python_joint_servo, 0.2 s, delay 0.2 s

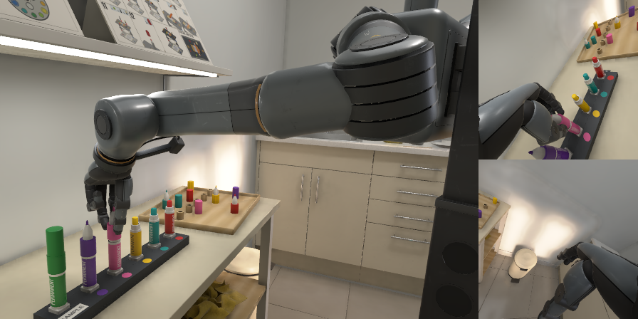R joints 48 146 -79 130 -48 22 158, 379 -425 282, 0 -1 -100, 100 -1 0, 96, tips 17 -13 122, 29 106 123, 6 107 125, -18 107 121. L joints -49 59 33 118 77 -48 -14, 344 551 120, -2 1 -100, -99 11 2, 17, tips 17 -30 123, 25 -63 125, 6 -62 124, -13 -41 58. Torso joints 686. Base. Camera -230 813 358, 69 -70 -18, -71 -71 4
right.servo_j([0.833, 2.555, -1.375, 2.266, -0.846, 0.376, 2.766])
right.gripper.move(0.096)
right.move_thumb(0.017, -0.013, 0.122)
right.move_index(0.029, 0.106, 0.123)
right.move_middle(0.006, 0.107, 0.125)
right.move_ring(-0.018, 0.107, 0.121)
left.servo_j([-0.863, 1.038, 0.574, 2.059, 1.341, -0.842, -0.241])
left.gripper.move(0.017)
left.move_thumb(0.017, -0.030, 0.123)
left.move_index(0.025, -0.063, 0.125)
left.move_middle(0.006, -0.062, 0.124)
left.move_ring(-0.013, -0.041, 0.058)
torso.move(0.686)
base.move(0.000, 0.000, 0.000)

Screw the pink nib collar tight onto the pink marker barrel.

right.servo_j([0.832, 2.554, -1.373, 2.265, -0.846, 0.377, 2.767])
left.servo_j([-0.584, 1.184, 0.506, 1.703, 1.888, -1.308, -1.255])
left.gripper.move(0.001)
left.move_thumb(0.018, -0.043, 0.119)
left.move_index(0.025, -0.057, 0.123)
left.move_middle(0.006, -0.056, 0.122)
left.move_ring(-0.013, -0.042, 0.057)
